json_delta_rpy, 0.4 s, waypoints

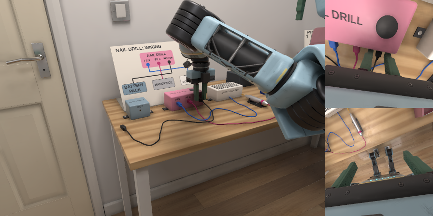R 430 -38 1129, 0 0 -100, 0 -100 0, 110. L 561 325 827, -1 0 -100, 18 -98 0, 26. Base. Camera -227 654 1132, 91 -18 -38, -22 -97 -5

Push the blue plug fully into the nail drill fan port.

{"right": {"position": {"x": -0.1, "y": -0.1, "z": 0.1}}, "left": {"position": {"x": -4.7, "y": 29.2, "z": 24.1}, "rotation": {"roll": 0.0, "pitch": -0.1, "yaw": 0.0}}, "base": {"forward": 0.1, "left": 0.1, "turn_left": 0.0}}
